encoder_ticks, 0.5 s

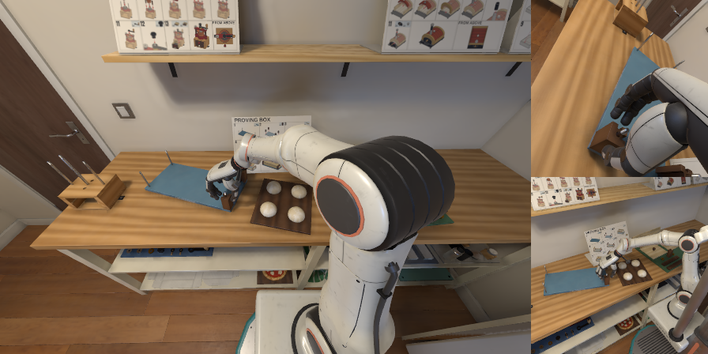R joints -25 10 112 31 46 -90, 508 329 981, 1 -1 -100, 30 96 0, 48, tips 22 32 176, 34 101 178, 9 101 178, -14 57 94, -31 55 84. Torso joints 492. Base. Head 0 44. Camera 24 158 1563, 72 0 -70, 0 -100 0
1766,2159,3320,2401,2577,1026,48,22,32,176,34,101,178,9,101,178,-14,57,94,-31,55,84,492,0,0,2048,2049,2548

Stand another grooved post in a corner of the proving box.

1865,2041,3346,2317,2689,1043,48,22,32,176,34,101,178,9,101,178,-14,57,94,-30,55,84,492,0,0,2048,2049,2548
